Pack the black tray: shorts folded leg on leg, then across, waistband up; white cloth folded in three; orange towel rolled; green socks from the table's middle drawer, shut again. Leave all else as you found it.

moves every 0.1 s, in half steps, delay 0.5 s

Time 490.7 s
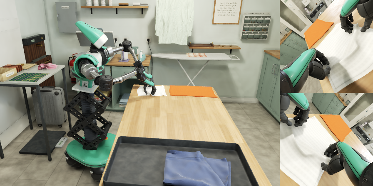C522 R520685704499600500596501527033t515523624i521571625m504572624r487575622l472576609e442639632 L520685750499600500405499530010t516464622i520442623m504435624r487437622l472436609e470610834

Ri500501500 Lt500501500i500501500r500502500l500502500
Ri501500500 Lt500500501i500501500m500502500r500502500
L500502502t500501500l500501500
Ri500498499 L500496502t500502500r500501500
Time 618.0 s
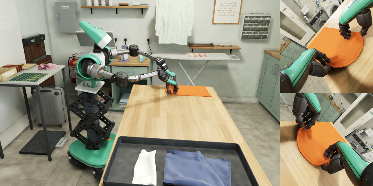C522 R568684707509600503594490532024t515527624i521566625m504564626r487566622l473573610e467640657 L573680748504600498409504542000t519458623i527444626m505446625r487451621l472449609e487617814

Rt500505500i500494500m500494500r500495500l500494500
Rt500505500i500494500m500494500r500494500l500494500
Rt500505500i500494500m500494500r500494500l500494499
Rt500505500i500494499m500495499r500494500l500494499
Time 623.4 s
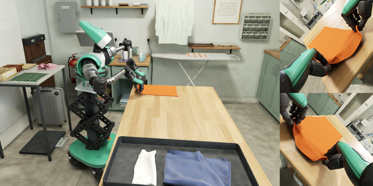C522 R496681704504600501598496519000t515537625i522550626m502550627r487547622l472549609e432638622 L501681752504600498410505543000t519457623i516441626m505447625r487451621l472449609e469610846

hold
Rt504532485i498485493m503491495r500503500l499503501 Lt499478489i504520492m500505497r500498501l500498500
R502500496498500502500t502512494i499501499m501505498r499511501l498512502 Lt497496497i504506497m500493500r499488502l499491501
R502500496498500504500t501489499i500517501m500519499r499528502l499524501 L500502504502498502500t495518502i502488500m499481501r499476502l499477501
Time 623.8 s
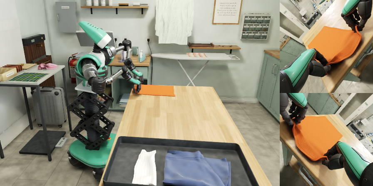C522 R493682704504600501598496519000t515537625i522550626m502550627r487547622l472549609e431638621 L498682752503600498410503543000t520457623i516441626m505447625r487451621l472449609e469610846

R502500498498500504500t501479500i502524500m501521499r499525500l501521500 L500502502502500504500t493526502i500483499m500484501r500476499l500475500
R500500500498500504500t500475500i501524499m502516499r501518499l502517499 L500500500502500504500t494528502i501482499m500486501r501483499
R500500500500500504500t500486500i501513499m501512500r501507498l501510499 L502500500502500504500t498514500i501491499m500491500r501493498
R500500500500500504500t500496500m500506500r501503499l501506499 L500500500502500504500t500504500i500498500m500494500l501498499
R500500500500500504500t500501500 L500500500502500504500t501499500i500501500
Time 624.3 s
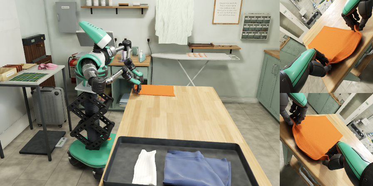C522 R493682704503600501598497519001t514538624i519553626m503554626r487554622l471556611e431638621 L498682753503600499410503542002t522458622i521439626m504443624r487444623l471443610e469610846

R500500502498500504500i500499500 L500500500502500504500
R500498500498500504500t500501500 L500500500t500499500
L500500500502500502500
hold
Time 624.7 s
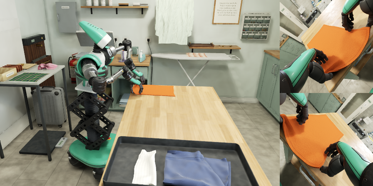C522 R493682704499600500598501519047t515515624i521577625m504576625r487577622l472579610e432638622 L498682753499600500409499542047t515485624i521422625m504424626r487423621l472421609e469610846

L500500500500500502500
hold
hold
R500478500500500502500 L500476500
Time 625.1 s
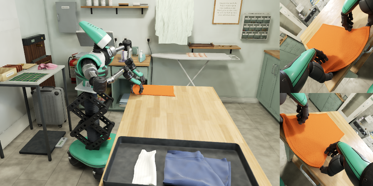C522 R493682704497600499598503519045t515517624i521577625m504577625r487577622l473580609e433638622 L498682753498600501409497542046t515484624i521423625m504423626r487423621l473421609e469609845

R502454498 L502454502502500502500
R512438498500500502500 L512438502
R528440497 L528440503e488472500
R558450496500500502500e537480517 L558448500500500502500
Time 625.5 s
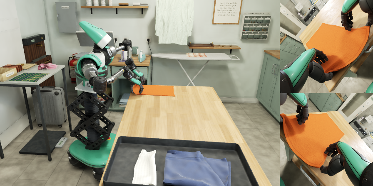C522 R493682704497600499598503519045t515517624i521577625m504577625r487577622l473580609e433638622 L498682753496600501409496542045t515484624i521423625m504423626r487423621l473421609e470609845

R584462495 L584462497
R596478495498500502500 L596480495
R592494495 L592494495
R590502497 L590502495500500500500e525500469
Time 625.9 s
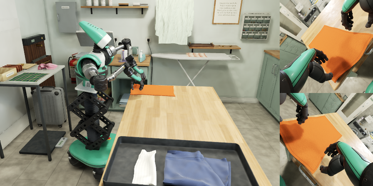C522 R494673703496600499598504519045t515517624i521577625m504577625r487577622l473580609e434635623 L499673753496600502409495542045t515484624i521423625m504423626r487423621l473421609e468607846

R590504497500498498500 L588504495
R592506497 L590506493502502500500
R594510495500500500500 L592508493
R594512495500500500500e543498545 L594510493
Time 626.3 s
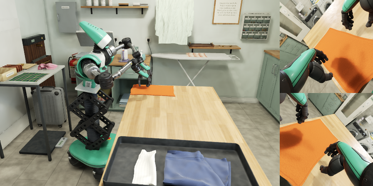C522 R513667702493600498598507519045t515517624i521577625m504577625r487577622l473580609e445633629 L518667753494600502410494542045t515484624i521423625m504423626r487423621l473421609e470604842

R594512495e541494547 L592512493
R592512495 L590514493500500500500
R590514495500500498500 L588514493e530518443
R586518493498500500500 L586516491e528522441
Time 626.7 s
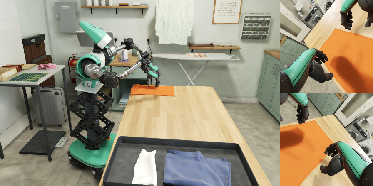C522 R529667702493600499598507520045t515517624i521577625m504577625r487577622l473580609e452633634 L534668752493600503410492543045t515484624i521423625m504423626r487423621l473421609e475605836

R584520491 L584520491e528530437
R582528491 L580530492500500500500e526538431
R576534490 L576536492
R558538492 L558538492
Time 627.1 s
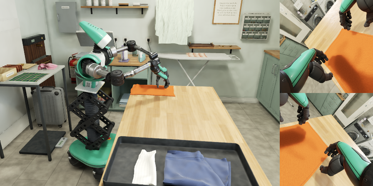C522 R550670701492600499598508520045t515517624i521577625m504577625r487577622l473580609e463633647 L555670750492600504410491543045t515484624i521423625m504423626r487423621l473421609e483609824

R540532493 L538532495
R520518495 L518518497
R506506498
R500500500
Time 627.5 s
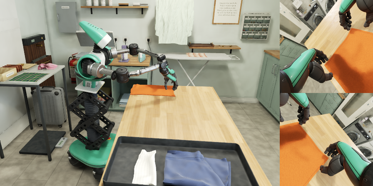C522 R565674700491600499597509520045t515517624i521577625m504577625r487577622l473580609e469632658 L570675749492600504410491544045t515484624i521423625m504423626r487423621l473421609e487614813

L500498500
hold
hold
R498504504500498500500t500505500i500495500m500495500r500495500l500496500 L498504496500502500500t500495500i500505500m500505500r500504500l500506500
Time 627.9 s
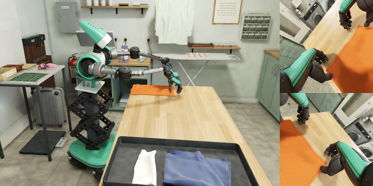C522 R572680698491600499598509520045t515517624i521577625m504577625r487577622l473580609e472632669 L577680748492600504410491543045t515484624i521423625m504423626r487423621l473421609e489620803

R496508506 L496508494
R496512508500496498500i500495500m500495500r500495500l500496500 L496510492500502498500t500495500i500505500m500505500r500505500
R498512506i500499500m500499500r500497500l500496500 L496510492500502498500i500501500m500501500
R498508504t500509498i499496499m500497499 Lt501490498i500504499m500503499r500502500
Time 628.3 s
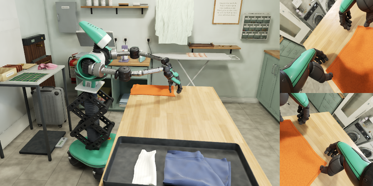C522 R572680698492600498598508520045t515517624i521577625m504577625r487577622l473580609e472633669 L577680748492600504410492543045t515484624i521423625m504423626r487423621l473421609e489621803

Rt500501500i500499500m500499500 Lt500498500i500501500m500501500
Rt500506499i500496499m500497499 Lt500493499i500504500m500503500
Rt500497501i500501501m500500501 Lt499504501i500499501m500500501
hold
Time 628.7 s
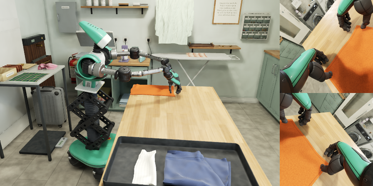C522 R572682700493600498597508522035t515521624i521571625m504572625r487572622l473575609e472634669 L576682746493600504411492545035t515478625i521428625m504428625r487428621l472427609e489621803

L500500500m500499500
R500502500 L500502500
R500506500m500500499 L500506500
R498508500 L498508500
R498508500 L498510500
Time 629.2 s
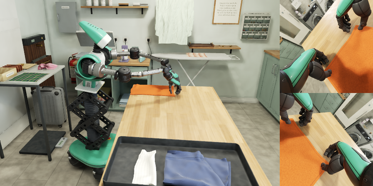C522 R572683700493600498597508522028t515526624i521568625m504569625r487571622l473573609e472634669 L576682746493600504411492545027t515473624i521431625m504431625r487429621l472427609e489621803

R500510500 L500510500
R500508500 L500508500
R500506500 L500508500
R500506500
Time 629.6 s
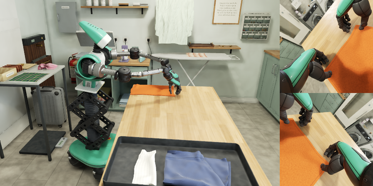C522 R572683700493600498597508522032t515523624i521570626m504570625r487571622l473573609e472635669 L576683746493600504411492545032t515477625i521430626m504430626r487429621l472427609e489622803

Lt501499500
Li500499500
hold
Ri501500499
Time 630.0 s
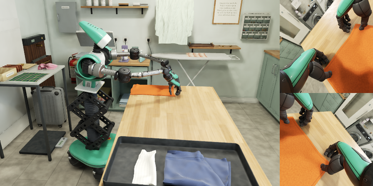C522 R572685700493600498597507522032t515523624i521570626m504570625r487571622l473573609e472635669 L576684746494600504411493545032t515477625i521430625m504430626r487429621l472427609e489623803

Rt500503500i500496500m500498501r500497500l500498500 Lt500496500i500502501m500503500r500502500l500503500
Rt500505500i500495500m500496500r500495500l500495500 Lt500494500i500504500m500505500r500504500l500505500
Ri500496500m500495500r500495500 L498508500t500494500i500505500m500505500l500505500
Rt500505500i500494500m500495500r500495500l500495500 Lt500494500i500507500m500505500r500504500l500505500
Rt500505500i500495500m500495500r500495500l500495500 Lt500494500m500505500r500504500l500505500
Rt500505500i500495500m500495500r500495500l500495500 Lt500494500i500506500m500505500r500504500l500505500
Rt500505500i500494500m500495500r500495500l500495500 Lt500493499i500508499m500505499r500504500l500505500
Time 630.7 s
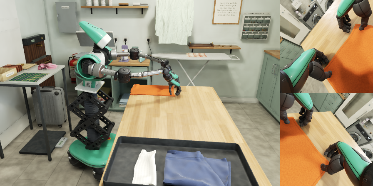C522 R572685700493600498597507522030t515524624i521569625m504569625r487569622l473572609e472636669 L576684746494600503411493545030t515476625i521431626m504431625r487430621l472429609e489623803

Rt500506500i500494500m500495500r500495500l500495500 Lt500493499i500508499m500505500r500504500l500505500
Rt500507500i500494500m500495500r500495500l500495500 Lt500492499i500507499m500505500r500504500l500505500
Rt500507499i500493499m500494499r500495500l500494500 Lt500498499i500506499m500505500r500504500l500505500
Rt500503499i500493499m500493499r500495500l500494500 Li500506499m500506499r500504500l500505500
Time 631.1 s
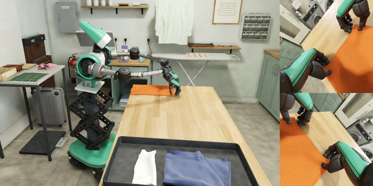C522 R572685700493600498597507522018t515529625i521563626m504562625r487562622l472564609e472636669 L576684746494600503411493545017t515470625i521436626m504439626r487436621l472436609e489623803

Ri500493499m500493499r500495500l500494500 Li500506500m500506499r500504500l500505500
Ri500493499m500493499r500495500l500494500 Lm500505500r500504500l501505500
Ri500494499m500493499r500495500l500495500 Lt500499500i500506499m500505500r500504500l501505500
Ri500495498m500494499r500496500 Li500507498m500505500r500504500l500504500
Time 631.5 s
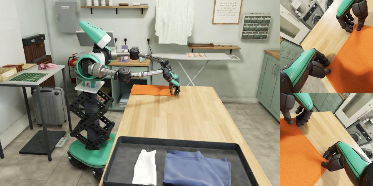C522 R572685700493600498597507522011t515532626i521557626m504559626r487556622l472558609e472635669 L576684746493600504411493545008t515467625i521443626m504444626r487441621l472442609e489623803

Rt500510497m501497498 Lt501487496i499508497m500502498r500508500
Rt501523493i498490496m501495497 Lt502475491i498513495m500505497
Rt503533486i498485493m501493495 Lt504466485i498517492m501506496
Rt503534484i498483492m501492495 Lt503473487
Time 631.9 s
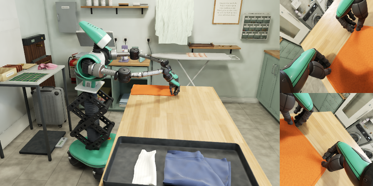C522 R572685700493600498597507522004t516532625i521551626m504552626r487550622l472550610e472635669 L576685746493600504411493545004t515468624i521448626m504450626r487445621l472448609e489623803

Rt504534484i499482492m501492496 Li499516492m501507497
Lm500506497
Li498518492
Rt504524488i498483492m500494497
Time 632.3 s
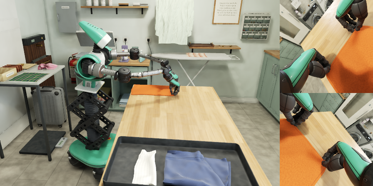C522 R572685700493600498597507522000t515535625i520549625m504549624r487547622l472549610e472635669 L576685746494600503411493545000t515458622i520452625m504453624r487453621l472451609e489623803

hold
Lt504476488i497518491m500507496
Rt505525487m499493497
hold
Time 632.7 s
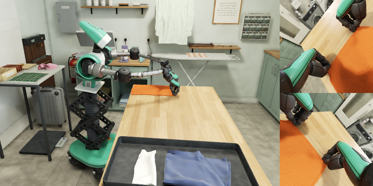C522 R572685700493600498597507522000t515545622i521547625m505546623r487547622l472549610e472636669 L576685746494600504411493545000t515456621i522451625m505454624r487453621l472451609e489623803

hold
hold
hold
hold
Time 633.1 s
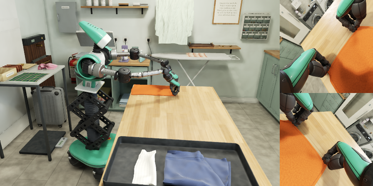C522 R572685700493600498597507522000t514544622i521548625m505546624r487547622l472549610e472635669 L576685746494600504411493545000t516456622i522451625m507454624r487453621l472451609e489623803

hold
R500500498t505521490i498486493m501496497r500502500l500502500 L500502500t503480490i497516493m498505497r500498501l500498500
R500494498t503505498i500500499m500506501r499510501l499509501 L500496500t501495497i499502498m497494500r499489501l499491501
R500490500t502485502i500513501m500514501r500515500l499519500 L500492500t500513502i500488500m498482501r500485501l499481501
R500486500t501477503i499519500m500517501r500516500l500520500 L500488500t500520503i499482500m499478502r500484500l500480500
R500484500t501479503i500515501r501511499 L500486502t500520503i500486499m499484501r501490499l501487499
R500484500i499511500m501511501r500509500l501506499 L498486500t499511501i499488499m500492500r500492499
Rr500505500 L498490500i499495500m500497500r500494500l501498500
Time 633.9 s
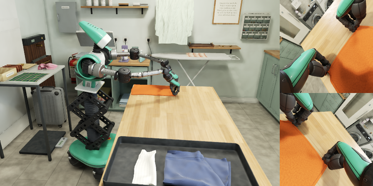C522 R572685700493600498597507522000t513545622i521548625m503546624r487548622l472549609e472635669 L576684746494600504411493545000t516455622i522450625m507454624r487453621l472451609e489623803

Lt500501500
hold
hold
hold
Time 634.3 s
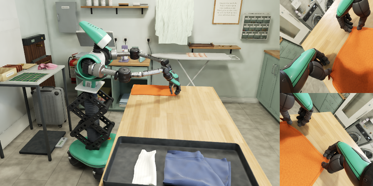C522 R572682700493600498597508522024t515526624i522566626m503564625r487566622l472571610e472634669 L576682746493600504411492545025t515474624i522435625m504433625r487435621l472429609e489622803

R496500502t500495500i500505500m500505500r500505500l500506500 L496500500t500505500i500494500m500494500r500494500l500495500
R494498502t500490500i500511500m500511500r500511500l501509500 L494500500t500511500i500489500m500488500r500489500l500489500
R490498500t500485500i500515500m500515500r500515500l500515500 L492500500498500498500t500516500i500484500m500485500r500485500l500484500
R490498500502502498500t500484500i500516500m500516500r500516500l500515499 L490498500t500517500i500484500m500484500r500486500l500485498
R488500502l500510499 L488498502500498498500t500511500r500490500
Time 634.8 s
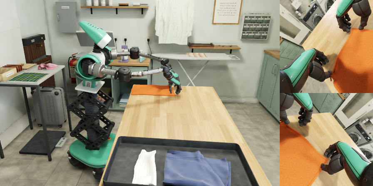C522 R572682700493600498597508522030t515524624i521569625m504569626r487570622l472571609e472634669 L576681746493600504411492545030t515476624i521431625m504431625r487430622l472428610e489621803

R488500502500502498500 L488498500500498498500t500506500i500495500
R488498500500500498500l500502500 L488498500e496486514
R488498502500500498500t500499500l500501500 L490498502
R490500500 L492498502498500498500
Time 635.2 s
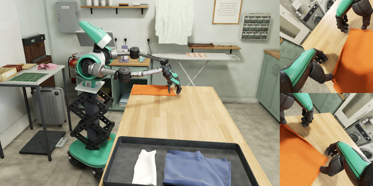C522 R571681700493600498597507522060t515510625i521585626m504584626r487585622l472588609e471635666 L575682746494600503411493545061t515491624i521415626m504415626r487415622l472411609e489621806

R494500502 L492498500
R496500500500502500500
hold
hold
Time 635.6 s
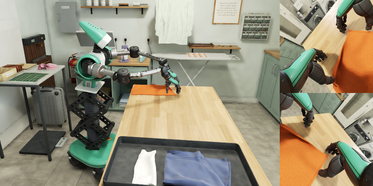C522 R568681701495600499598505521071t515504624i521590626m504590626r487590622l472593608e470636662 L573681746495600503410494544072t515497624i521410626m504410625r487410622l473411609e488619808

hold
hold
R500498500 L502496500
L506492500
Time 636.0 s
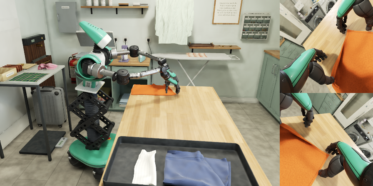C522 R567681701495600499598505520072t515503624i521590626m504590626r487590622l472592608e469636661 L572681746496600502410496544072t515497624i521410626m504410625r487410622l473411609e488618810

L508486498
L510482498
L510480498
L512480500
L512482498
